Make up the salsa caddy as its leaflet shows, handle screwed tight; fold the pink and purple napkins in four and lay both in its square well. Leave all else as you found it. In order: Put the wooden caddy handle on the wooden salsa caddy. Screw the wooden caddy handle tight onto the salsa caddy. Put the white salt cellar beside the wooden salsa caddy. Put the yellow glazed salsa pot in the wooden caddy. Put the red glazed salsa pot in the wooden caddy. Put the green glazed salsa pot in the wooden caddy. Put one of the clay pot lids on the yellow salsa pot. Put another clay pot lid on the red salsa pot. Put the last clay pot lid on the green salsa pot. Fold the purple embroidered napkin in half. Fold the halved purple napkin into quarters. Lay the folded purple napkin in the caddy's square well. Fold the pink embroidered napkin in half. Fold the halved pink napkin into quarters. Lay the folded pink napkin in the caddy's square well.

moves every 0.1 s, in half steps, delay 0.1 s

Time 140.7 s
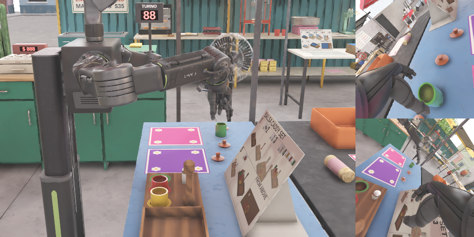C518 R528589532500600500531500595044t513511604i520567605m505568605r492534556l483533550e462552468 L554643699500600500422500563072t512503605i520418605m505419605r491466555l482468550e466578709

hold
hold
hold
hold
L497510497
L497522497
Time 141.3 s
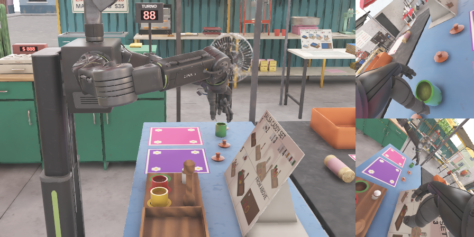C518 R528589532500600500531500595044t513511604i520567605m505568605r492534556l483533550e461552468 L554647699500600500422500563072t512503605i520418605m505419605r491466555l482468550e467581708

L497538497
L497546499
L497546499500500500500
L496538500e515516485
L496524500
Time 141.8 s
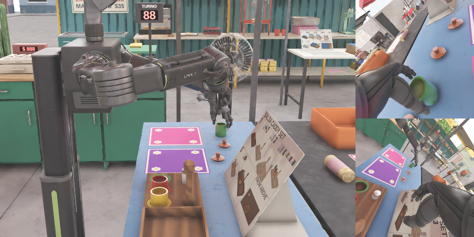C518 R528589532500600500531500595044t513511604i520567605m505568605r492534556l483533550e462552468 L554655699500600500422500563072t512503605i520418605m505419605r491466555l482468550e469584706

hold
hold
Lt500498500i500502500m500503500
Lt500493500i500508500m500508500
Lt500489500i500511500m500512500
